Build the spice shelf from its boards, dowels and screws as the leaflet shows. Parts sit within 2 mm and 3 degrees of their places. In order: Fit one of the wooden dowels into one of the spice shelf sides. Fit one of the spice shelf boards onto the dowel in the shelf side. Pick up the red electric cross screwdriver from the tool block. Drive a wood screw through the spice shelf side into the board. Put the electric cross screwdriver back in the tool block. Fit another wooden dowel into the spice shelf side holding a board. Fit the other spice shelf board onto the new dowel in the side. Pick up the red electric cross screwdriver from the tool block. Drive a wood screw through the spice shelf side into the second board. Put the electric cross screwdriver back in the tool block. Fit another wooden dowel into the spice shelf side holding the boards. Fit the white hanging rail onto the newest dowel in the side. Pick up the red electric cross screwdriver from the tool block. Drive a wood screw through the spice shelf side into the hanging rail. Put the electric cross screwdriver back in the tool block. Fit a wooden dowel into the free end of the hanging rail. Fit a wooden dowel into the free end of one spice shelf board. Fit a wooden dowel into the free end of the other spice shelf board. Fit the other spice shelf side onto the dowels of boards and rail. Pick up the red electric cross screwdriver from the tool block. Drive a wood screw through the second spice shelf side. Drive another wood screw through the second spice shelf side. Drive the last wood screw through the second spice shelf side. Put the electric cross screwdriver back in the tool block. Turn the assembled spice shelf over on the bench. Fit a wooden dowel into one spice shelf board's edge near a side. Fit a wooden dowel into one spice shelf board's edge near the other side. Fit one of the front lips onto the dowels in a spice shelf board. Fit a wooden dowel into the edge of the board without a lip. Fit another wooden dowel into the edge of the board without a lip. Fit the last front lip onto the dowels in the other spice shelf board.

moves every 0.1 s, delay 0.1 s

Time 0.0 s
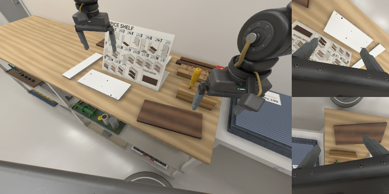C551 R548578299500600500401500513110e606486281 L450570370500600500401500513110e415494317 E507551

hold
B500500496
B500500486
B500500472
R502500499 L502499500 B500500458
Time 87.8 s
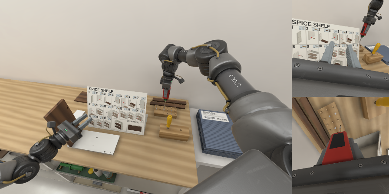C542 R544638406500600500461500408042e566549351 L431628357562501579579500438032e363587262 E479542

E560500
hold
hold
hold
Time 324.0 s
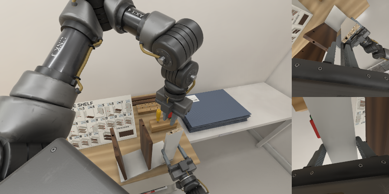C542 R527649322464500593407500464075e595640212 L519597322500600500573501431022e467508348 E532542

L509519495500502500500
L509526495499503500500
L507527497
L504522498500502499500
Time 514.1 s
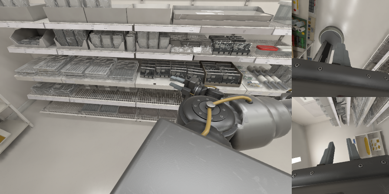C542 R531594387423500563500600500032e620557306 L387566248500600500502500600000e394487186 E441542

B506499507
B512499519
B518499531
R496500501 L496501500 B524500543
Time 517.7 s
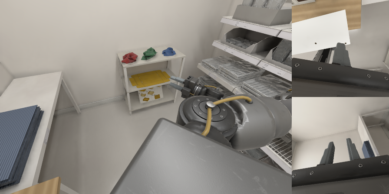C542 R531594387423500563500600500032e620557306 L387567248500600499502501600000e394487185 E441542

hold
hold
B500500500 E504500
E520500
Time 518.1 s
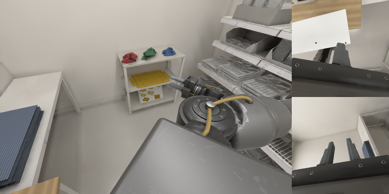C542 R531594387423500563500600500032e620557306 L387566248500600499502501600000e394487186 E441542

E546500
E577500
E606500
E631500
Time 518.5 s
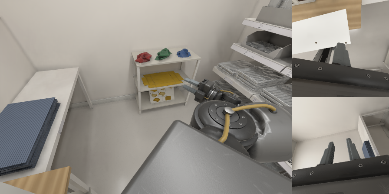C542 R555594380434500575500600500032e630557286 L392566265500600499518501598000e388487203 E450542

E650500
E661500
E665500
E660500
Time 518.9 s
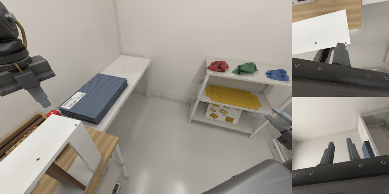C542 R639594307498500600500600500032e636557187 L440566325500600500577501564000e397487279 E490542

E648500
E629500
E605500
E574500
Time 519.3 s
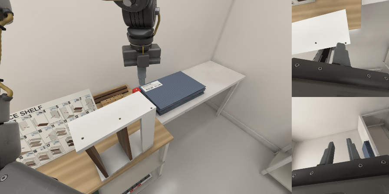C542 R659594218552500585500600500032e591557119 L501566341499600500599501512000e440487325 E523542

E542500
hold
hold
hold
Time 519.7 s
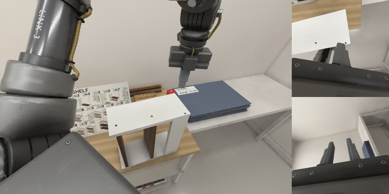C542 R651594178572500569500600500032e560557099 L529566336499600500599501487000e466487337 E538542

hold
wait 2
L501504508500498500500
L502510519500496500500
L503520535500493500500
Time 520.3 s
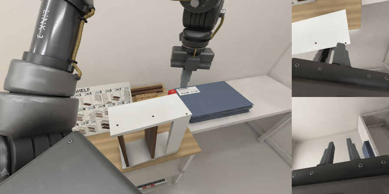C542 R651594177572500569500600500032e559557099 L530567337499600500599501487000e467488337 E538542

L504529546500491500540
L504536553500489500540
L504539553500488500540
L504540550501488499540
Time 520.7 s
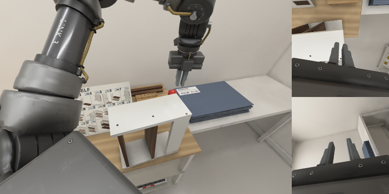C542 R651594177572500569500600500032e559557098 L532579356499600499600501501024e472499346 E538542

L504541546501489499535
L504543544501489499500
L504546546501488500500
L504548545501488500500
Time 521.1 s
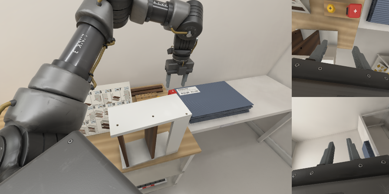C542 R651594177572500569500600500032e559557098 L533594373500600500599500515066e476509351 E538542

L504547541501489500500
L503537531501492499500e514537510
L502525520501494499500e509531508
L501512510
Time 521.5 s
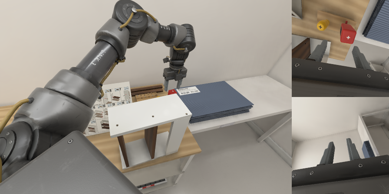C542 R651595177572500569500600500032e559557098 L535612389500600500596501529066e484524355 E538542

hold
hold
hold
hold
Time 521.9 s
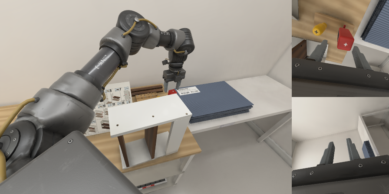C542 R651594177572500569500600500032e559557098 L535615391500600500595500532066e485529357 E538542

hold
hold
L501499501
hold
hold
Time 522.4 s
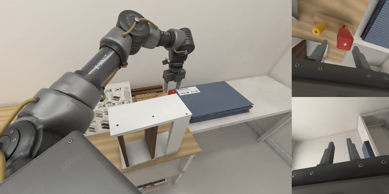C542 R651594177572500569500600500032e559557098 L535615392500600500595500532066e485529357 E538542

hold
hold
L502503501499499501500
L505507503
L507516503499499501500
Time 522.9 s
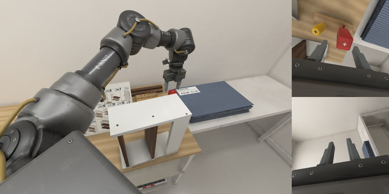C542 R651594177572500569500600500032e559557098 L536615392500600500595500532066e488530356 E538542

L507524503499499501500
L504533502
L501539501
L499539500e502530504
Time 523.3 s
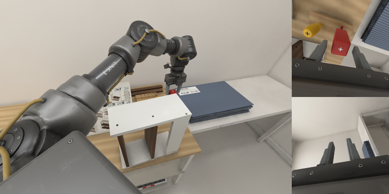C542 R651595177572500569500600500032e559557098 L538626393498600498594502533066e492540356 E538542

L499534500
L499524499
L500514499
L500506500
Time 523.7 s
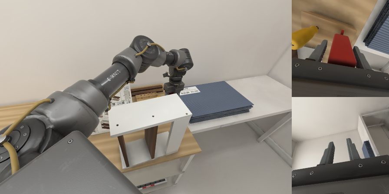C542 R651594177572500569500600500032e559557098 L538638393499600498594502533066e493547357 E538542

hold
hold
L500499500500499500460
L500499500500499500460
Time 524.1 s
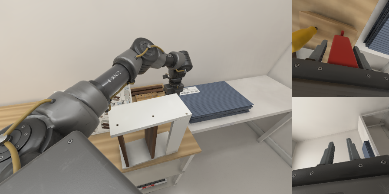C542 R651594177572500569500600500032e559557098 L538639393499600499594502533066e493548357 E538542

L500500500500500500460
L500500500500500500460
L500500500500500500460
L500500500500500500490
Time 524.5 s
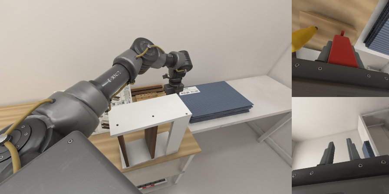C542 R651594177572500569500600500032e559557098 L538639393498600499594502534042e493548357 E538542

L500500500500500500490
L500500500500500500490
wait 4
L500497500
L500492500
L500482500
L500472499
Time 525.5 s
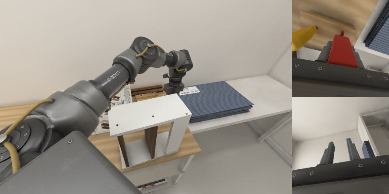C542 R651594177572500569500600500032e559557098 L538637393498600498594502534042e493547356 E538542

L500461499
L500458499
L500464500
L500476500
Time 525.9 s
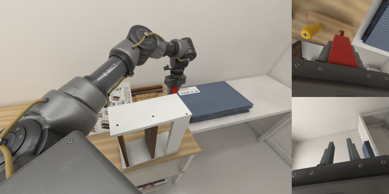C542 R651594177572500569500600500032e559557098 L538622393499600499594502534042e491537356 E538542

L500487500
hold
hold
hold
hold
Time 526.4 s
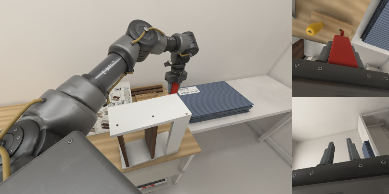C542 R651594177572500569500600500032e559557098 L538619393498600498594502534042e492535355 E538542

hold
B501500499
B509500491
B521500479
R502501501 B527499471
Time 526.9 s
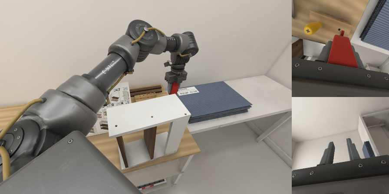C542 R651594177572500569500600500032e560557099 L538618393499600499594501534042e491535355 E538542

B523499474
hold
R497499497
hold
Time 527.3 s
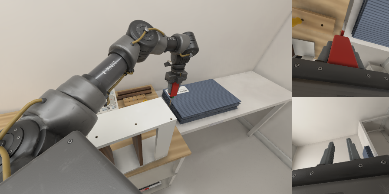C542 R650595176572501569499600499032e556557096 L537620392497600498594503534042e489535353 E538542

hold
hold
L504503504
hold
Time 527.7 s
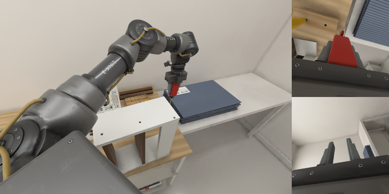C542 R651594177572500569500600499032e559557098 L538619393499600498594502534042e491535355 E538542

hold
hold
hold
hold
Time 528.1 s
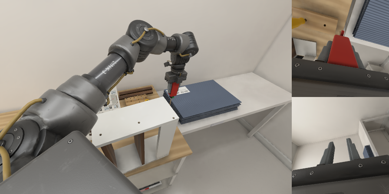C542 R651594177572500569500600500032e559557099 L538618393499600499594502534042e492535356 E538542

L496497504500499500500
L488493507500498500500
L474489512500496500500
L462487517500495500500
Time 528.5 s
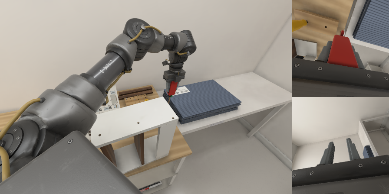C542 R651595177572500569500600500032e558557098 L533617395498600499593502537042e487533357 E538542

L452489523500493500500
L448492527501493500500
L449496527501493500500
L450499526500493500500
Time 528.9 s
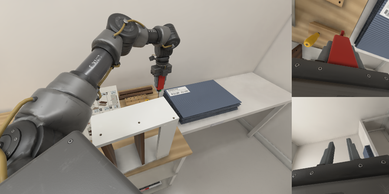C542 R651594177572500569500600500032e559557098 L513614405499600499589501545042e472531361 E538542

L451502524500493500500
L451504524501493500500
L450509525501492500500
L451513526501492500500
